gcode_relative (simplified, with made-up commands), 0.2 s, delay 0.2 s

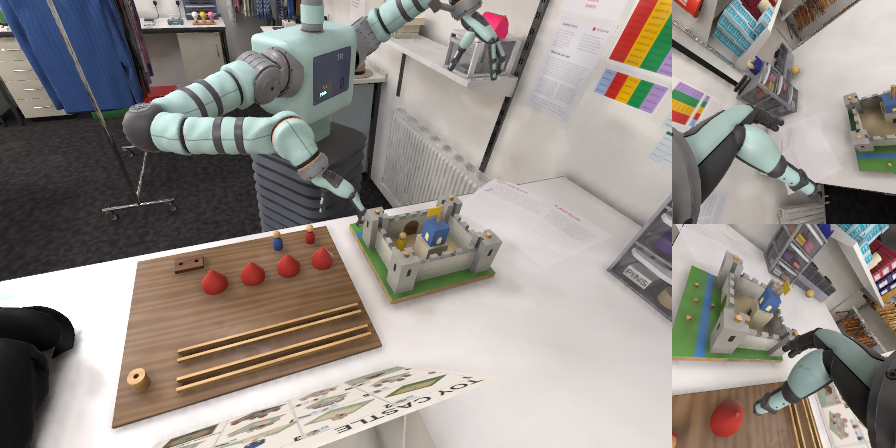R 365 -370 1115, 3 6 -100, 98 21 4, 76, tips 12 -5 104, 18 84 105, 3 84 105. L 467 -5 1355, 0 0 -100, -100 0 0, 81, tips 13 10 103, 18 -89 104, 3 -90 105. Base. Camera 666 -845 1567, -42 64 -65, 82 57 4

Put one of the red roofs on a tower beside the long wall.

T1 G91 G1 X-6.8 Y-3.6 Z-30.9 A-1.0 B0.3 C4.0 S76.3
T2 G91 G1 X0.3 Y-0.3 Z-0.1
